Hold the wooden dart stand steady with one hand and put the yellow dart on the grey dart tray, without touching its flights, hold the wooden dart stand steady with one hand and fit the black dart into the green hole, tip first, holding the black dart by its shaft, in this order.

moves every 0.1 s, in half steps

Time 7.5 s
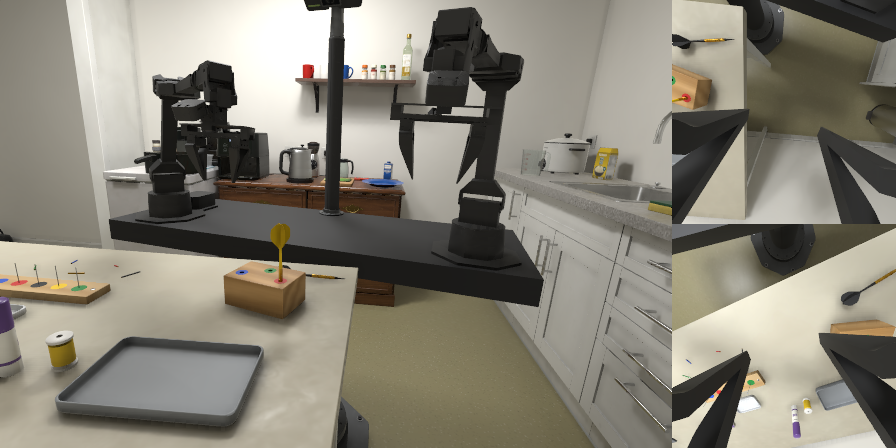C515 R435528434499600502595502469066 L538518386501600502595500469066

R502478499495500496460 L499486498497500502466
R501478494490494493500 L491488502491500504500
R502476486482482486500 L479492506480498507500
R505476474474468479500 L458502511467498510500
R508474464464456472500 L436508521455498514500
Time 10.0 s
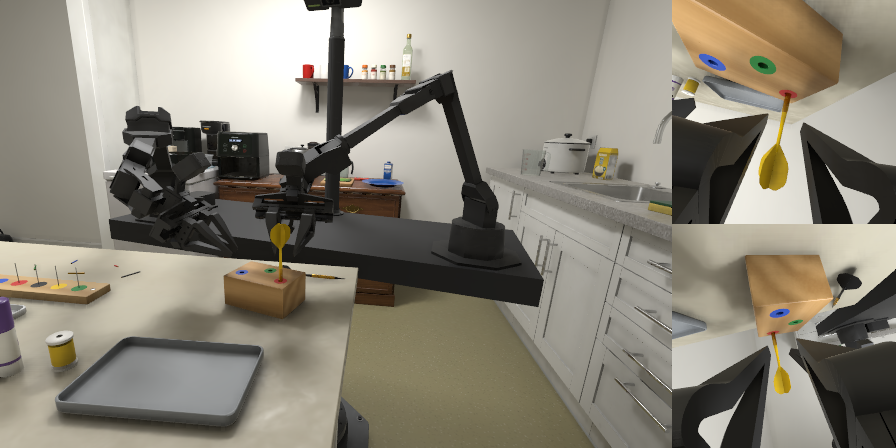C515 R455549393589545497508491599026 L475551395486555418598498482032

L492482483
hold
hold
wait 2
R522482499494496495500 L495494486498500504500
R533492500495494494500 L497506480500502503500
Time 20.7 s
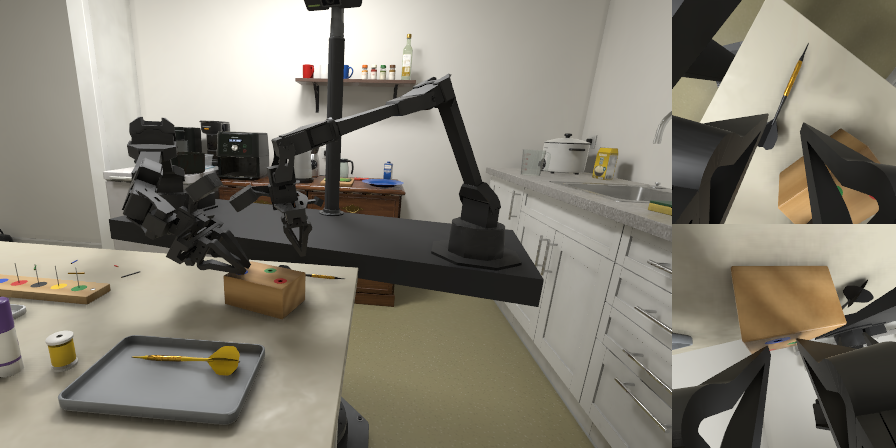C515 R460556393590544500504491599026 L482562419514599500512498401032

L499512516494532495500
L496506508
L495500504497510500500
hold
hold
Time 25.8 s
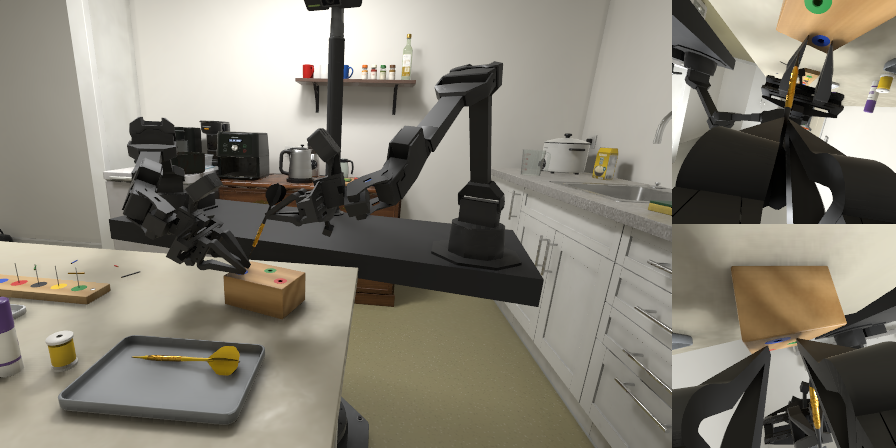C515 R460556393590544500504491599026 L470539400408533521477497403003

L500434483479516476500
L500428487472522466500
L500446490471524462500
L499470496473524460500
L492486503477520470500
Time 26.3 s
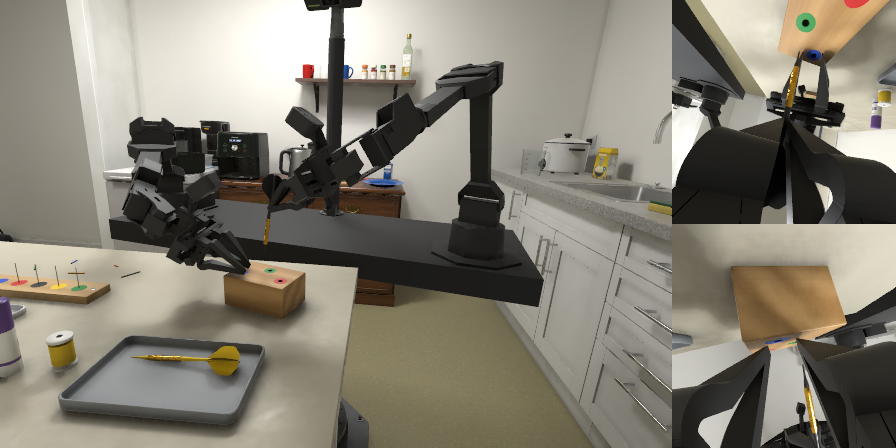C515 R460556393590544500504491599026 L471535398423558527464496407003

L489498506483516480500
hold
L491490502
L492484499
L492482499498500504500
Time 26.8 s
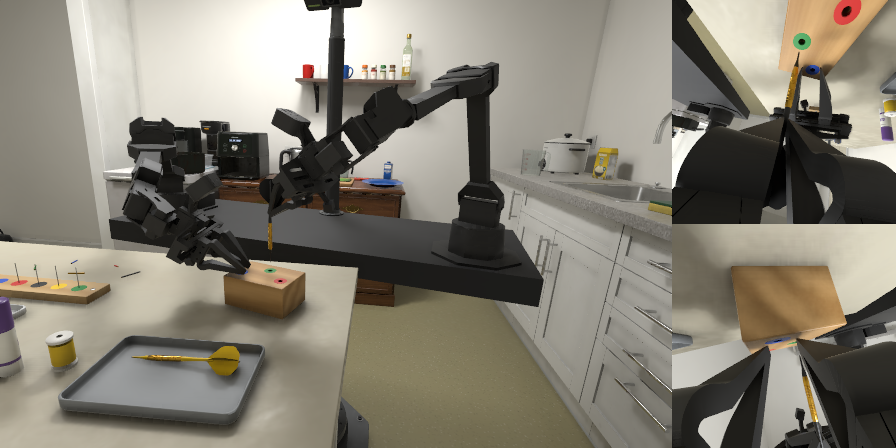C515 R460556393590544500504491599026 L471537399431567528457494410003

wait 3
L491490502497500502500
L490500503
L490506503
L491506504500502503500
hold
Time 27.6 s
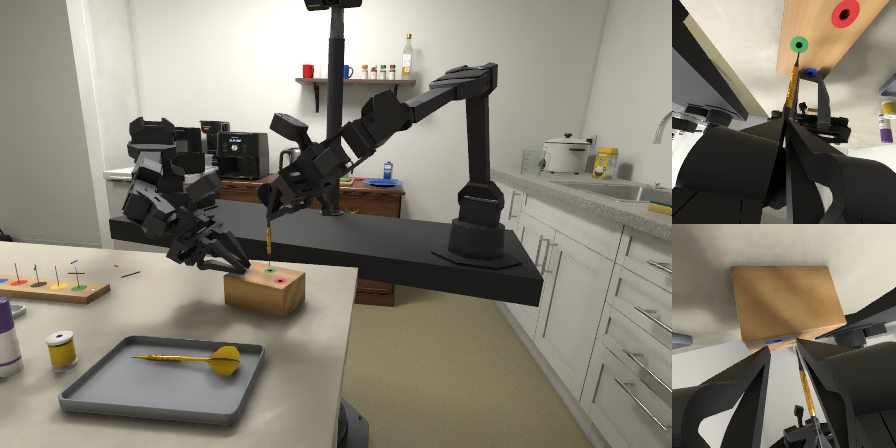C515 R460556393590544500504491599026 L470539399432568527458493410003

hold
hold
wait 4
L500486497498498504500
L505488494
L507498492
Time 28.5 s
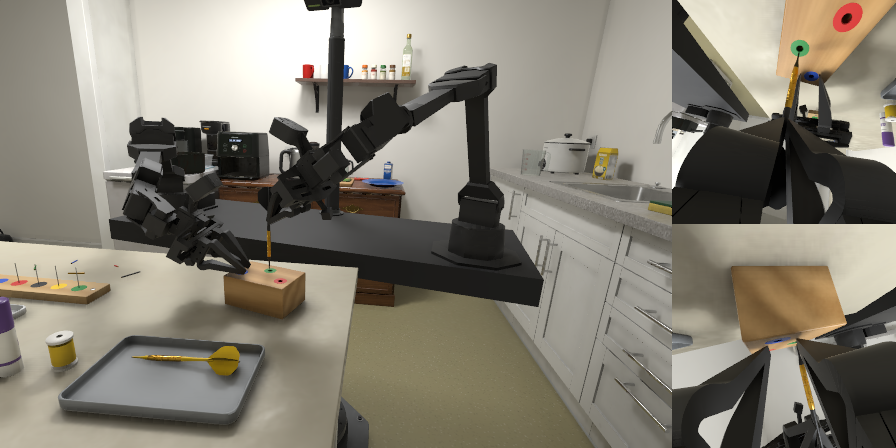C515 R460556393590544500504491599026 L470541399432568528457494410003

L506506491
L503516490
L501524494500498503500
L499530496
L500532497
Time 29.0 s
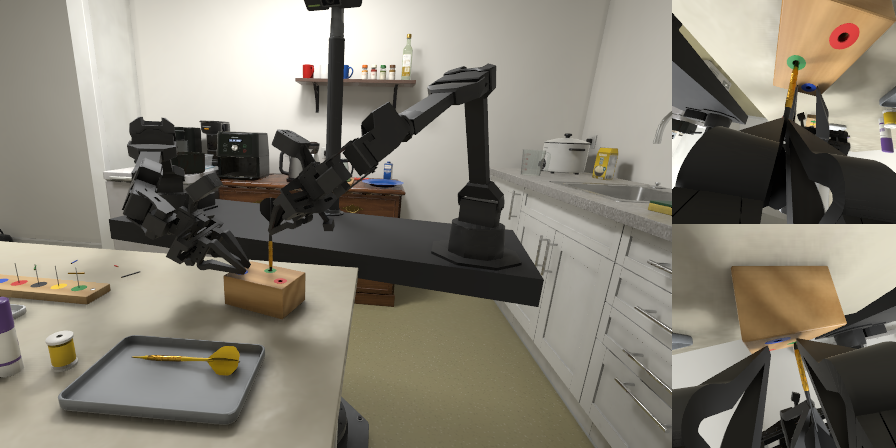C515 R460556393590544500504491599026 L471546399432568528457494410003

L499532498
L499530498
L498526497
L498518497
L498508497
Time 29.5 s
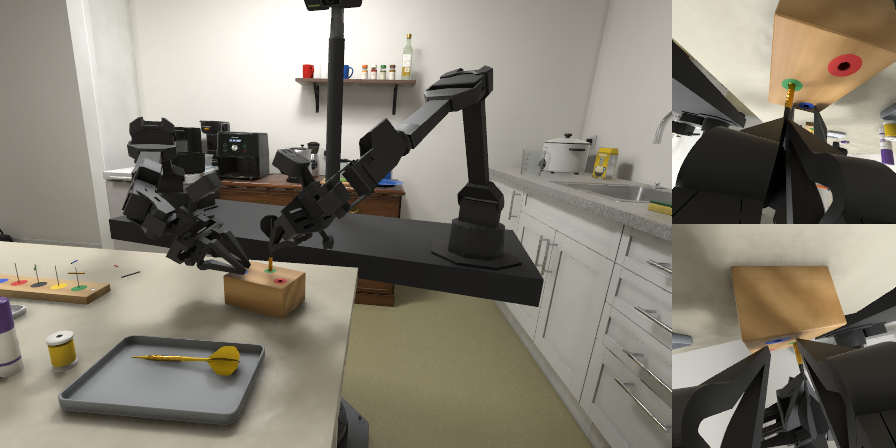C515 R460556393590544500504491599026 L471554399432568528458494410003

hold
hold
hold
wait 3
L499496496498500501529
hold
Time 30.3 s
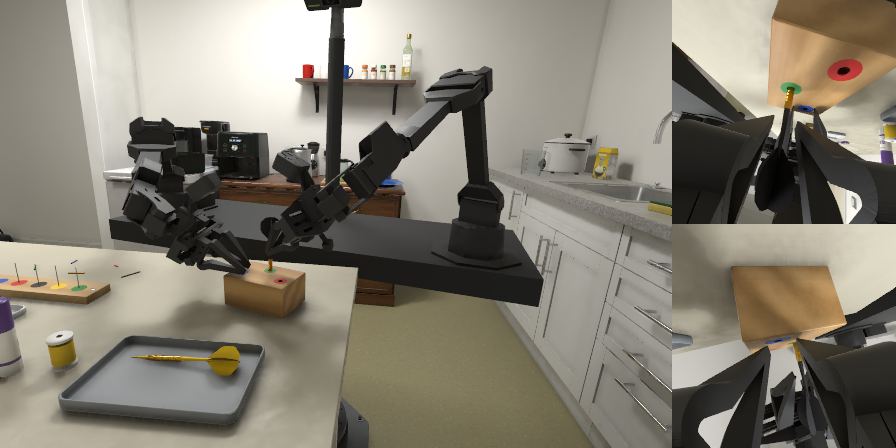C515 R460556393590544500504491599026 L471554399432568528458494410032

hold
hold
R496520505501498504500 L508480491
R502498503498498501500 L530460483496500505500
R496466501496498498500 L556440471495498506500
R478428497495500496500 L579418456
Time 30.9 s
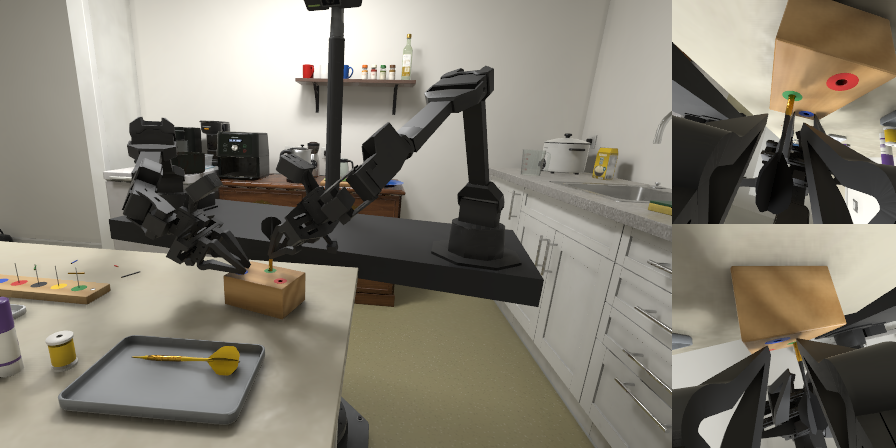C515 R460556393590543500504491599026 L473555399433568529457495410032

R455396496492500496500 L587408450495496506534
R430370493 L579412456
R417358492488502497540 L562422466
R419372495488502497500 L543434478
R437394502 L528446487
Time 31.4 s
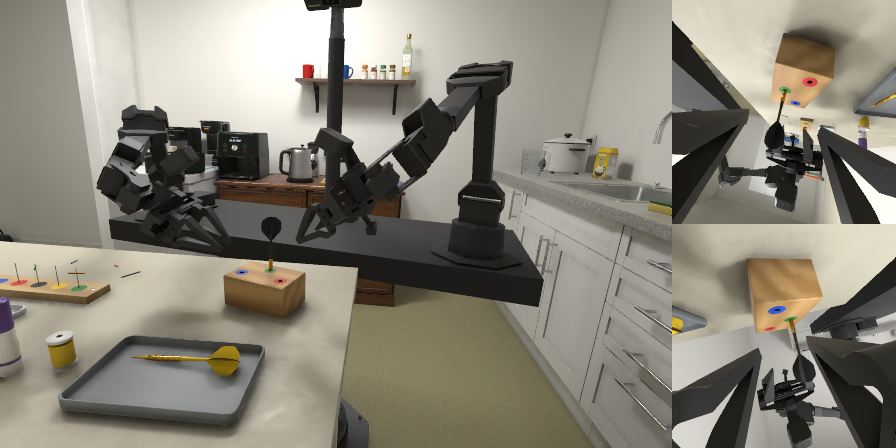C515 R449544394590543500504491600059 L489544391432568527458495409066

R459412506 L514456492495498504500
R478426507493500498500 L505462494
R489436506
hold
hold
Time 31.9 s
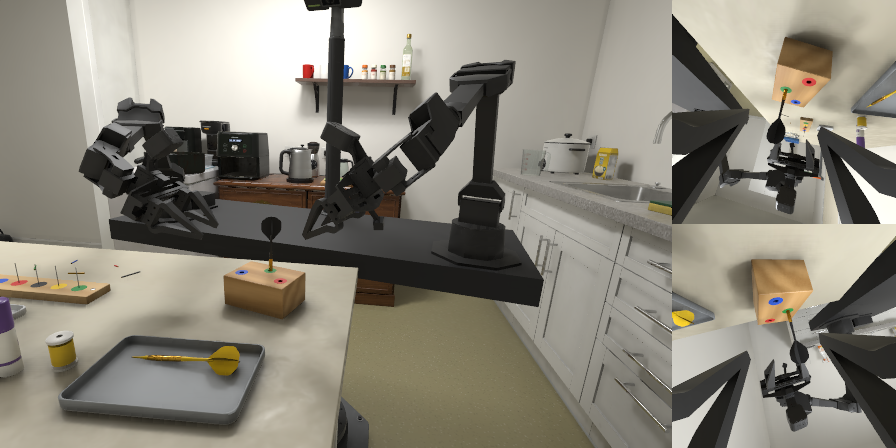C515 R444539394590543501504491599066 L491542390432568527458495409066

hold
hold
hold
hold
hold
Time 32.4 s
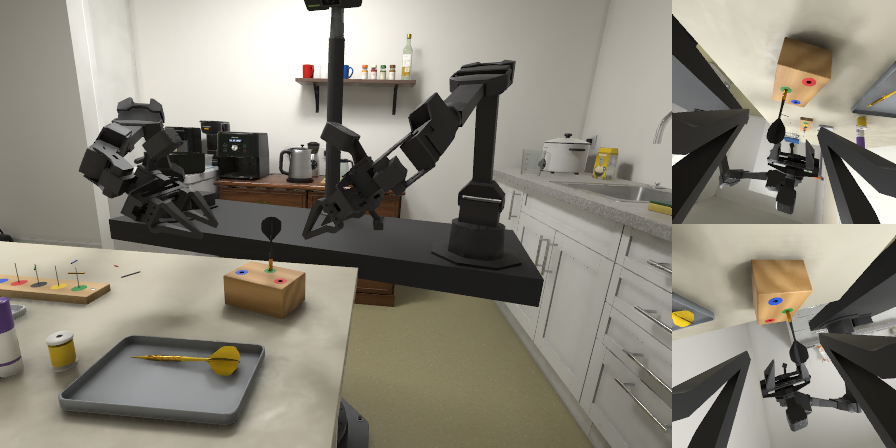C515 R444539395590543501504491599066 L491542390432568527458495409066

hold
hold
hold
hold
hold
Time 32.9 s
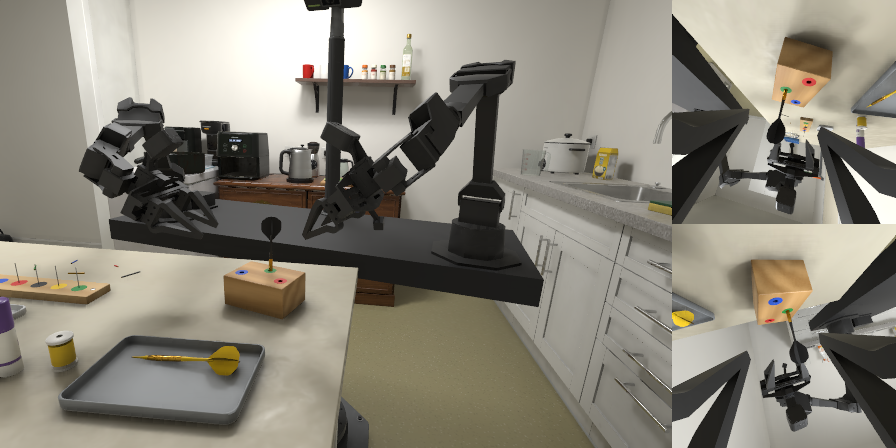C515 R444539395590543501504491599066 L491542390432568527458495409066

done
